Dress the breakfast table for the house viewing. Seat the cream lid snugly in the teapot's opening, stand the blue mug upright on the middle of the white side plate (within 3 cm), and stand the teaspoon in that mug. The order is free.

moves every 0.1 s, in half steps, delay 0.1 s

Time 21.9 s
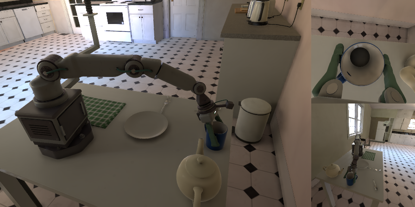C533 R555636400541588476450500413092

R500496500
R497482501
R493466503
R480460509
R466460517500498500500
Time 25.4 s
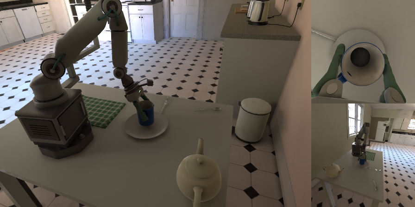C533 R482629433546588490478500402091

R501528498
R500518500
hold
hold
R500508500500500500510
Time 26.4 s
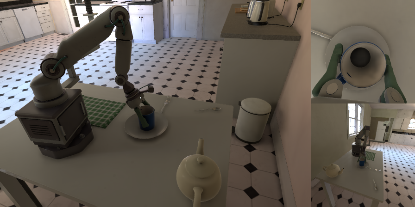C533 R482635433546588489478500402100

R493462503
R490438505
R494422510
R524430519501500498500
R559448531500498496500
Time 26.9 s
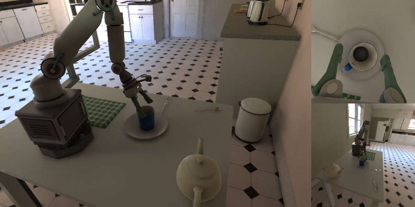C533 R483619436547588490478500402100

R585472537498494492500
R600490539497492489500
R605498540498490487500
R605500542499490486500
R605500540499490486500
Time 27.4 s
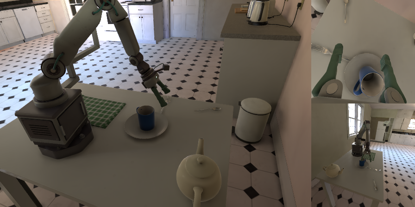C533 R506616445554584492484501401100

R606500541498490485500
R606502541498490485500
R603508541498490487500
R601524538498490487500
R595540536498490485500
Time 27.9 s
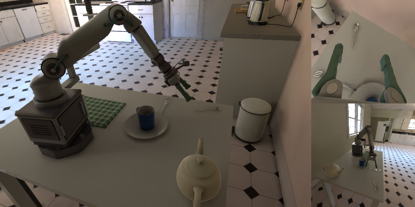C533 R534617456564576496493501400100

R580554530498494487500
R566560526499496490500
R546552516
R527538509499498497500
R516522505
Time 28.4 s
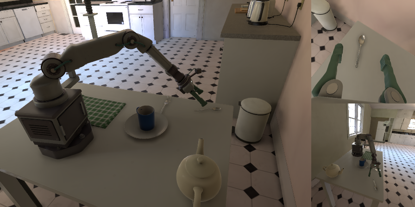C533 R551631463571571498498500400100

R508512502
hold
hold
hold
R507518500500500500460
R513536501500498500460
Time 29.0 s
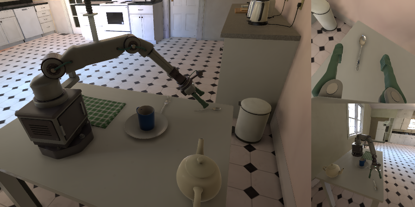C533 R553632464571571499498500400100

R519548500500498500460
R521548501500498500460
R516540500500498500463
R512528500
R509520501
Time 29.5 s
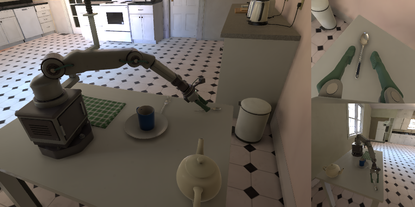C533 R557643464571571500500500400034

R507518500
R504512500
hold
hold
R501504498500500500490
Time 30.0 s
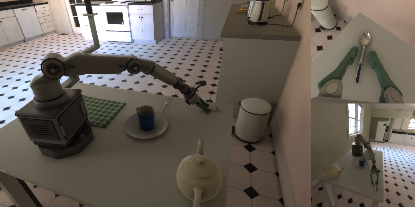C533 R558646464571571500500500400030

R501502498500500500490
R501502498500500500473
hold
R500500500
hold
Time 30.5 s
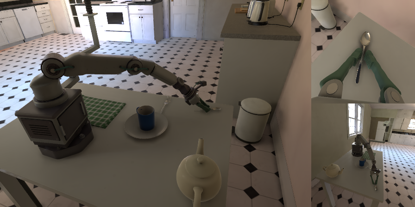C533 R558647464570571500500500400005

hold
hold
R500480500
R498458499
R492434498501502503500
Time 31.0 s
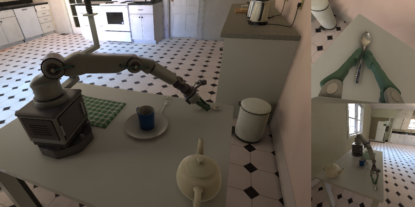C533 R558642464571571500500500400005

R484418495501504505500
R479414492504506509500
R477418491505508515500
R476428490506512520500
R476436493507512523500
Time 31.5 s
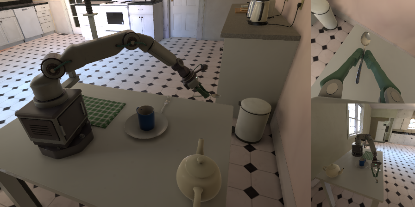C533 R553621462563578498493503400005

R467436492510514527500
R456430488512516531500
R440436483512518531500
R428446480511518532500
R418462476513518533500
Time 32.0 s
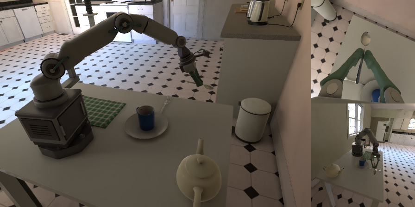C533 R542605459543590499478509403005

R413474473513520533500
R410486471511520532500
R408494470510518534500
R408500470512518535500
R408502470513520533500
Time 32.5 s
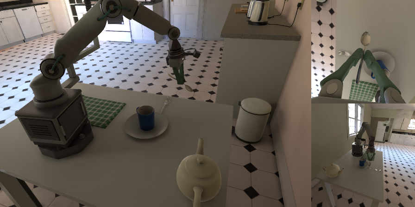C533 R516599451511599506458510410005

R406502469511520532500
R406502469510518534500
R405502468510518534500
R402500469511518532500
R404502470508516528500
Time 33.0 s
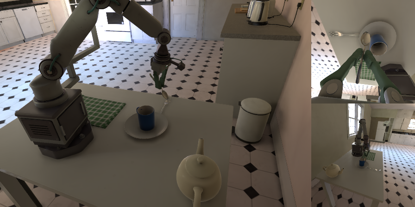C533 R490599443484597517441504420005

R408504470506512520500
R428510475503506514500
R455518485500502507500
R479518492
R493512496
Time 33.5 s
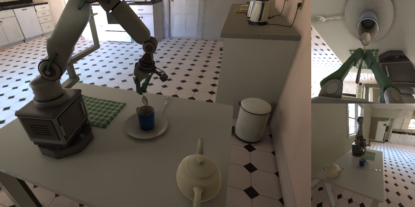C533 R475602438475595521436500423005

R501506498
R500504500
hold
hold
R503514499
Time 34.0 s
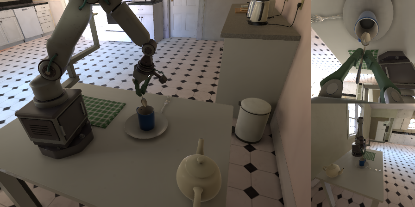C533 R474603437475595521436500423005

R504530498
R508552495
R509570494
R509578494
R509576494
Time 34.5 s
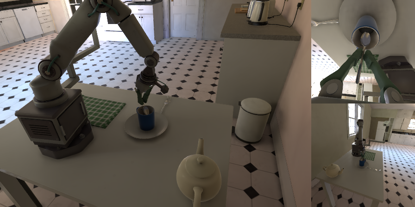C533 R476618436474594521436500423005

R508562495
R508546495
R507532497
R503522499
R501510498
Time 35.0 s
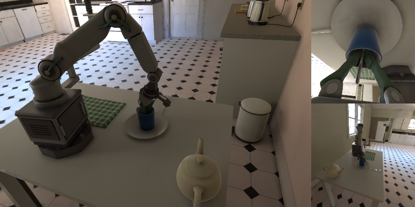C533 R478630435475595521436500423005

hold
R500500500
hold
R500500500500500500510
R500500500500500500507
hold
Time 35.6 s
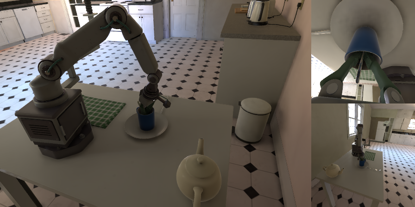C533 R478631435475595521436500423009

hold
R500496500
R503482499
R505464496
R507438492
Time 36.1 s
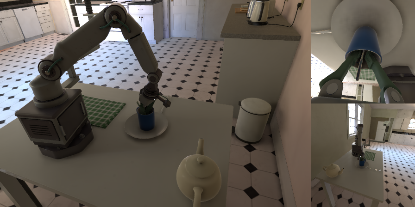C533 R478629435475595521436500423013

R511418490
R511410490
R511412490
R509432494
R505456496
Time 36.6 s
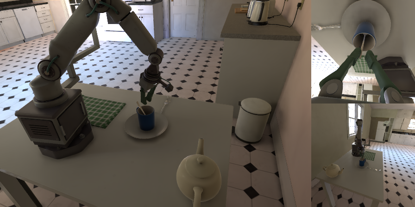C533 R481606433476595521436500423013

R502478497
hold
hold
hold
R502500501500500500540
R502500501500500500540
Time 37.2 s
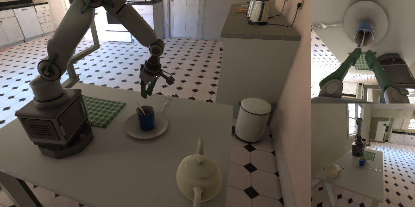C533 R481602432475595521436500423013

R500500500500500500540
R500500500500500500529
R500500500
hold
hold
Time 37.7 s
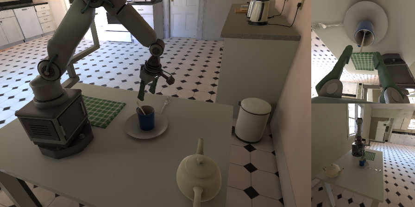C533 R481602432475595521436500423055

hold
hold
hold
hold
hold
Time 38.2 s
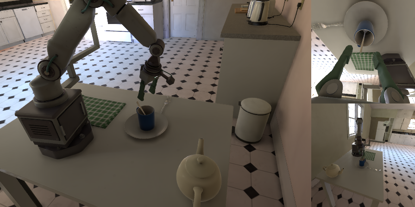C533 R481602432475595521436500423055

hold
hold
hold
hold
hold
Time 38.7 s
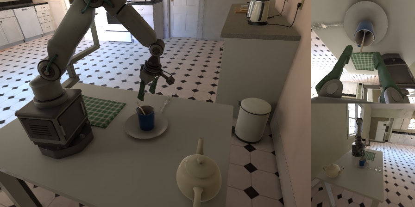C533 R481602432475595521436500423055

done
